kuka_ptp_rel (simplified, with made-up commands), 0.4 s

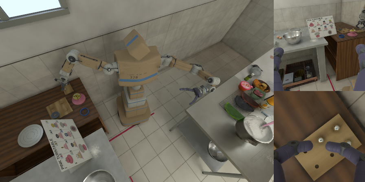R joints 43 124 -119 88 -16 1 -95, -111 -786 52, -14 -40 -91, -94 33 0, 19, tips 0 -19 130, 0 17 130. L joints 84 59 -58 62 -84 69 114, 435 291 368, 7 -99 -7, -100 -7 -5, 126, tips 0 75 146, 0 -74 147. Torso joints 498. Base. Camera 786 -300 1235, -48 20 -85, 27 96 7

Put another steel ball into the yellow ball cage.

R: PTP_REL {A1 0.67, A2 -0.88, A3 -1.43, A4 -1.42, A5 0.86, A6 0.50, A7 -0.24}
R: GRIP(20.4)
L: PTP_REL {A1 -0.03, A2 -0.02, A3 0.05, A4 0.00, A5 0.01, A6 -0.04, A7 0.02}
